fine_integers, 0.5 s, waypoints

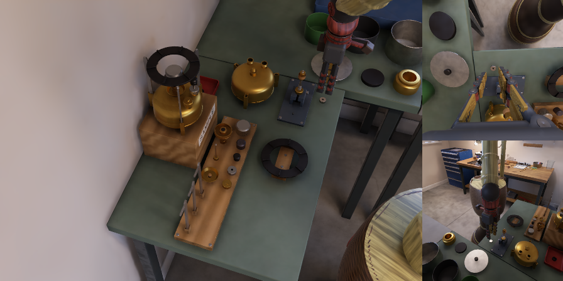R 527 -285 82, -1 0 -100, -43 90 1, 31. Camera 83 616 1162, 41 -40 -82, -71 -70 -2
52709,-28522,8152,6914,-30587,-68,3112

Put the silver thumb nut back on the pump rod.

52590,-28481,5805,6931,-30627,-28,3114
